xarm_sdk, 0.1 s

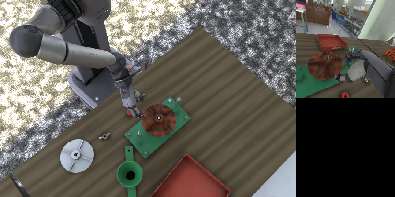R 506 -179 140, 45 26 -85, 58 -81 6, 43, tips 13 12 105, 20 67 105, 5 67 106, -8 34 56. Base. Camera 766 -439 1139, -25 28 -93, 74 67 0
arm.set_servo_cartesian([506.2, -179.4, 139.9, 175.9, -31.1, 37.5])
arm.set_gripper_position(452)
arm.move_thumb(12.6, 11.6, 104.6)
arm.move_index(20.0, 67.0, 105.3)
arm.move_middle(5.0, 67.0, 105.8)
arm.move_ring(-8.2, 33.5, 55.7)
base.move(0.0, 0.0, 0.0)

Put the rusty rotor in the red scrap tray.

arm.set_servo_cartesian([542.3, -170.9, 143.0, 177.4, -41.0, 29.9])
arm.move_thumb(12.6, 12.0, 104.6)
arm.move_index(20.2, 66.7, 105.3)
arm.move_middle(4.9, 66.6, 105.8)
arm.move_ring(-7.9, 33.4, 55.0)
base.move(0.2, 0.0, 0.0)
